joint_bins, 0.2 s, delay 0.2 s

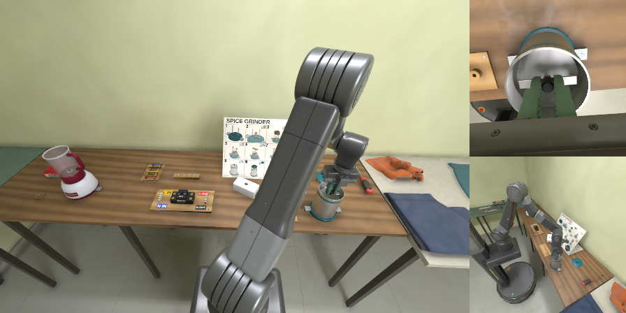R joints 36 43 84 0 52 145, 437 -359 133, 1 0 -100, -2 -100 0, 14. Torso joints 487. Base. Camera -84 2 738, 76 3 -64, 4 -100 0

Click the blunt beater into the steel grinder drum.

128 130 128 128 126 128 19 128 128 128 128
